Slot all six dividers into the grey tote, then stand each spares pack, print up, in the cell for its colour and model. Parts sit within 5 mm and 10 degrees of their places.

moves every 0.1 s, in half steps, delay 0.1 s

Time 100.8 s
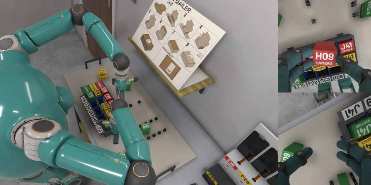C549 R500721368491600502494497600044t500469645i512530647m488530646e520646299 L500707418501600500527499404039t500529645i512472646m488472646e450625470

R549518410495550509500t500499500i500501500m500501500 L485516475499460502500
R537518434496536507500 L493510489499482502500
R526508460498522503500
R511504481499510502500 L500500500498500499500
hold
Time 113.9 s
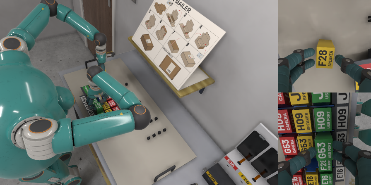C549 R473722415499600500414500449028t500477645i512521646m488521646e520658358 L469728488501600499528499404036t500528645i512474646m488474647e403639508

R500514500t500503499i500498499m500498499 Lt500496500i500505500m500505500
Rt500499500i500501500m500501500 Lt500496500i500505500m500505500
R500498500t500498500i500502500m500502500 Lt500499500i500501500m500502500
R500494500t500497500i500503500m500503500 L500498500t500494498i500504498m500505498
R500482500t500496500i500504500m500504500 L500486500t500488496i500508497m500508497
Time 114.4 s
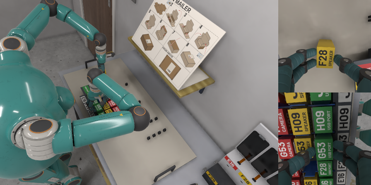C549 R473725415500600500414500449031t500475645i512523646m488523646e520661358 L469728488501600499528499404030t500525646i512478647m488478647e403639508

R502466497i500504500m500504500 L501466498500502500500t500487496i500509497m500509497
R510438483t500489500i500512500m500512500 L500434496500504500500t500487496i500509498m500510497
R522420464t500481500i500519500m500519500 L501410487500508500500e488456493
R539428435t500475500i500525500m500525500 L506406459500526500500
R558452407498500499500t500477500i500524500m500524500 L508420428500546500500i500510497
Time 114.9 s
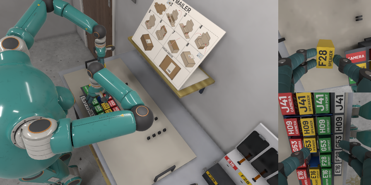C549 R475712412500600501414500449055t500463645i512535647m488535647e522653354 L469715487501600499525499403028t500524645i512479646m488479646e400633508

R568476389 L511452395501568503500
R570492386 L517478370502584501500
R568500389 L518498360500592500500e586494470
R562500400 L516510360500594500500e594498460
R546500427 L513520368500588500500e594508456
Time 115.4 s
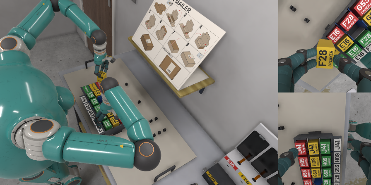C549 R494706381500600500414500449101t500441645i512558647m488558647e525647317 L473704455501600500453500412028t500524645i512479646m488479646e413628503

R528500456 L512526382500578500500
R513502482 L509526415499558502500
R505500496 L506516448500536500500
L504508477498516499500
hold
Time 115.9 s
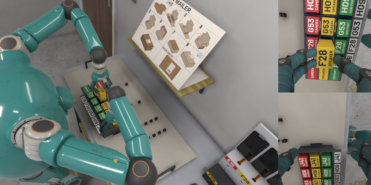C549 R499706372500600500414500449101t500440645i512558647m488558647e521645301 L475709432501600500415501448028t500524645i512479646m488479646e434631492

L500500500
hold
hold
L498506503
L495514504497500501500
L495528504
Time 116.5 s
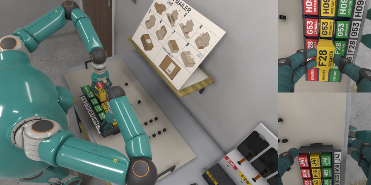C549 R499706372500600500414500449101t500440645i512558647m488558647e521645302 L475710431501600499414501450027t500524645i512479646m488479646e434632492

L498542503
L500552500
L500552500
L500542500
L500528500t500491497i500507498m500507498e507510497
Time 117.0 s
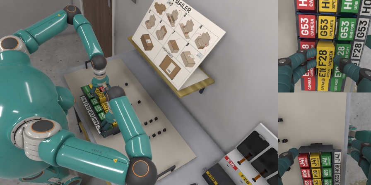C549 R499706372500600500414500449101t500440645i512558647m488558647e521645302 L474720431500600498414499450027t500524645i512479646m488479646e435639492

L500514500t500497499i500502499m500503499
Lt500501500i500499500m500499500
L500500500t500502500i500498500m500498500
L500496500t500503500i500497500m500497500
L500484500t500504500i500496500m500496500
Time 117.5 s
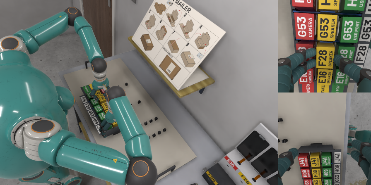C549 R499706372500600500414500449101t500440645i512558647m488558647e521645302 L474724431501600498414499450031t500525645i512477647m488477647e436640492

L498464503t500504500i500496500m500495500
L485438514t500511500i500488500m500488500
L466418529t500519500i500481500m500481500
L438426556t500525500i500475500m500475500
L415450580t500523500i500476500m500476500e378462556
